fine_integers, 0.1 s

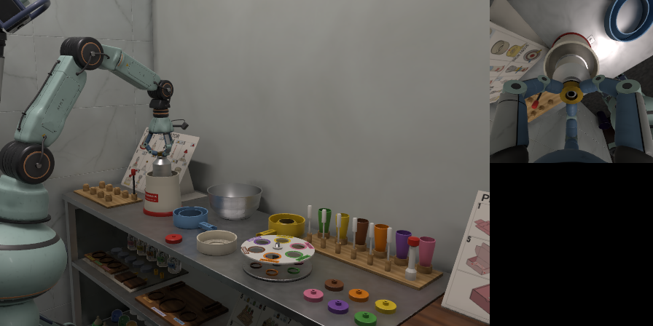R 486 73 221, 0 0 -100, -94 -35 0, 28, tips 0 -22 132, 19 10 132, -19 11 132. Base. Camera -517 -1433 567, 68 71 -20, 72 -69 1
48553,7311,22075,25765,-17965,13,2775,0,-2185,13151,1948,1033,13169,-1867,1113,13177,0,0,0

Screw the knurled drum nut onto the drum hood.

48479,7371,21970,25796,-17887,-3,3240,0,-2485,13151,2248,1233,13169,-2167,1313,13177,8,7,0
